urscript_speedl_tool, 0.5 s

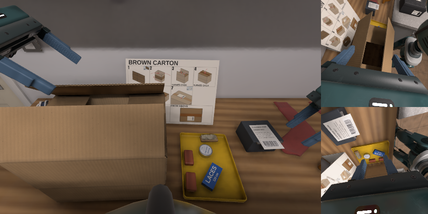R 366 307 240, -35 93 -1, 1 0 -100, 49. L -200 143 271, 67 74 2, 2 1 -100, 110. Base. Head 0 42. Camera 547, 0 67 74, 100 0 0

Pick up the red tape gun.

speedl(in_tool([0.000, 0.000, 0.000, 0.00, 0.00, 0.00]), a=5) # right
rq_move(141) # right
speedl(in_tool([0.000, 0.000, 0.000, 0.00, 0.00, 0.00]), a=5) # left
rq_move(1) # left
set_base([0.034, -0.097, 0.000])
set_head([0.00, 0.00])
